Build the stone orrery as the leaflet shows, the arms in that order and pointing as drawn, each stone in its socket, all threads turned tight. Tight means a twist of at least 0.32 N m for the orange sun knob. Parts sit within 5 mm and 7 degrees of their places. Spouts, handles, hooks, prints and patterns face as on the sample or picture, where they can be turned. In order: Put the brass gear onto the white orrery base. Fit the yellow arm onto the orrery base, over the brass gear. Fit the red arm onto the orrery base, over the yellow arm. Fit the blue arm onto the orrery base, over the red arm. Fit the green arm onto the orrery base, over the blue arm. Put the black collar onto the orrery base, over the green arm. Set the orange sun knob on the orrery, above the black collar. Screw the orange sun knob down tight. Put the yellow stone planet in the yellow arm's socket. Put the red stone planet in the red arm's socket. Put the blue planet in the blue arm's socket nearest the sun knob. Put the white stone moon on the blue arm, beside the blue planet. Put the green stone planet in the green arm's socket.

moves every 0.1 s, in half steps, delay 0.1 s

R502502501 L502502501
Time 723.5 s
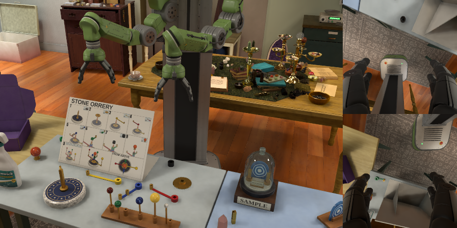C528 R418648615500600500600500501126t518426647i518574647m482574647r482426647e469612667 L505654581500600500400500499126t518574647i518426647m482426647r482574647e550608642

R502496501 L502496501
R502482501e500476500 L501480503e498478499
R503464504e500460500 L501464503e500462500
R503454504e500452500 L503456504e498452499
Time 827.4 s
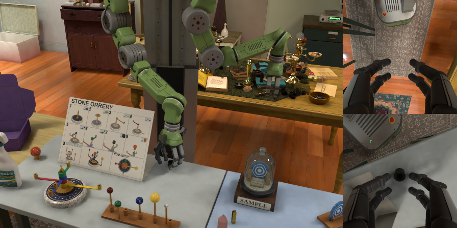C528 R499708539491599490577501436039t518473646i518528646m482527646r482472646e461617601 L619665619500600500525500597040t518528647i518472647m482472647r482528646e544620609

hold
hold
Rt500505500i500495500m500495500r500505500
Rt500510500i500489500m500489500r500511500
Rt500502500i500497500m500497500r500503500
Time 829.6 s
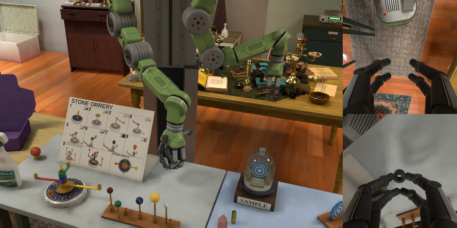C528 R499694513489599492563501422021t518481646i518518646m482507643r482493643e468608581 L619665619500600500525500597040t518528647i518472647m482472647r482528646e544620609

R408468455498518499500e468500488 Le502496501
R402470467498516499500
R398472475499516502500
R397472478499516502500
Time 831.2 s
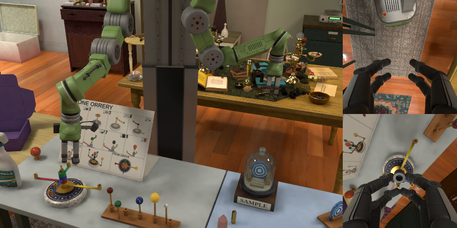C528 R411673495487599497522500403021t518481646i518518646m482507643r482493643e436602571 L619665619500600500525500597040t518528647i518472647m482472647r482528646e544619609

R454508497499508502500
R480504499499504502500
hold
hold
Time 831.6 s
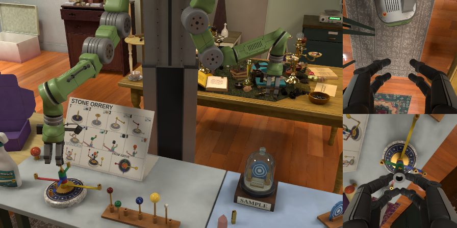C528 R402674494487599498517500402021t518481646i518518646m482507643r482493643e434601569 L619664619500600500525500597040t518528647i518472647m482472647r482528646e544619609

hold
hold
Rt500509496
R502502501
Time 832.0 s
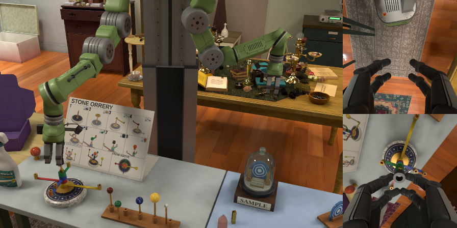C528 R403674494487599498517500402021t518481646i518518646m482507643r482493643e434601569 L619665619500600500525500597040t518528647i518472647m482472647r482528646e544619609

hold
hold
R501500503
hold
R502506501
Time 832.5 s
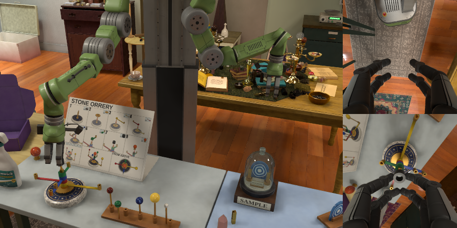C528 R403674495487599498517500402020t518482646i518518646m482507643r482493643e434601569 L619665619500600500525500597040t518528647i518472647m482472647r482528646e544619609

R502516501
R502522501499500502500
R502522501
R502520501
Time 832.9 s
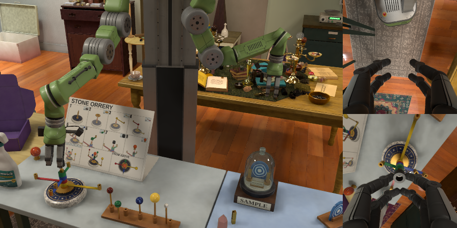C528 R403677495486599498517500402020t518482646i518518646m482507643r482493643e434602569 L619665619500600500525500597040t518528647i518472647m482472647r482528646e544619609

R499520502
R499522502
R500522500
R501520503
